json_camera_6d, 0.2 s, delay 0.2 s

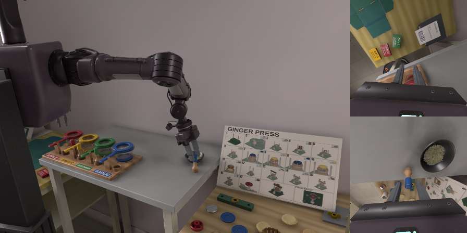R 84 167 1184, 32 93 16, 53 -31 79, 40. L -636 44 1571, 6 94 33, 88 -21 42, 24. Base. Camera 636, -7 -94 -33
{"right": {"position": [0.084, 0.167, 1.184], "rotation": [-0.784, 0.172, 0.597, 0.530, -0.315, 0.787], "gripper": 0.040}, "left": {"position": [-0.636, 0.044, 1.571], "rotation": [-0.467, -0.263, 0.844, 0.882, -0.208, 0.423], "gripper": 0.024}, "base": [0.000, 0.000, 0.000]}

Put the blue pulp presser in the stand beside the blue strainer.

{"right": {"position": [0.084, 0.175, 1.187], "rotation": [-0.784, 0.172, 0.596, 0.530, -0.314, 0.788], "gripper": 0.008}, "left": {"position": [-0.636, 0.044, 1.571], "rotation": [-0.467, -0.263, 0.844, 0.882, -0.208, 0.423], "gripper": 0.024}, "base": [0.000, 0.000, 0.000]}
